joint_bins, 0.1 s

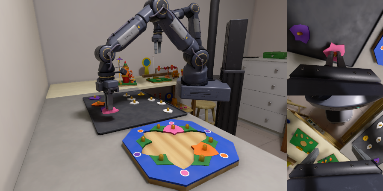R joints -30 10 4 107 -18 75 41, 342 -91 281, 0 0 -100, 0 100 0, 110. L joints 31 38 -24 75 2 54 6, 406 586 66, 0 0 -100, -82 57 0, 11. Torso joints 510. Base. Camera 56 1183 304, 29 -92 -27, -95 -30 -2

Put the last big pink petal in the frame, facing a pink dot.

128 128 128 128 128 128 128 255 136 125 127 130 130 128 124 0 128 128 128 128
